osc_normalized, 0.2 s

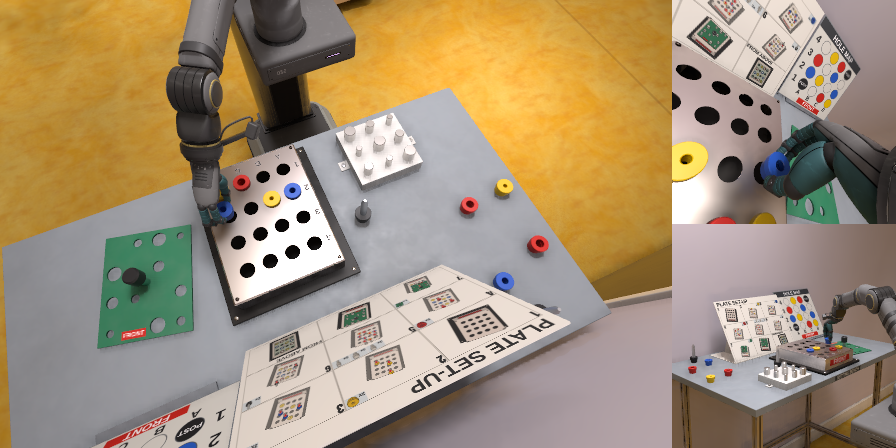R 598 -287 90, 0 0 -100, 84 -54 0, 28, tips 12 19 104, 17 60 105, 4 60 105. Base. Camera 926 -187 660, -35 13 -93, 39 92 -1

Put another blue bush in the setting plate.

[0.001, 0.002, -0.044, 0.000, 0.000, 0.000, 0.66, 0.000, 0.000, 0.000, 0.000, 0.000, 0.000, 0.000, 0.000, 0.000, 0.000, 0.000, 0.000]
